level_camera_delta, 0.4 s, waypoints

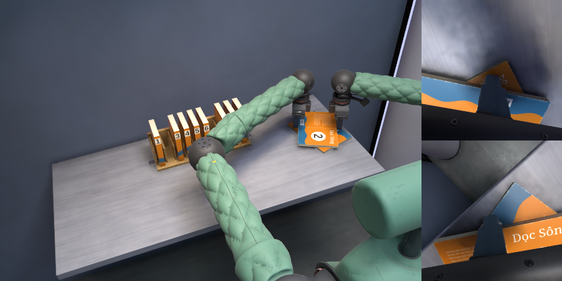R 435 1044 1237, 6 100 -1, -18 0 -98, 0. L 268 1044 1265, -5 100 1, 17 0 99, 0. Base. Camera 1067, -5 66 75, 100 8 0

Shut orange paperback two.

R497467500500500500500 L503467499500500500500 B500500500
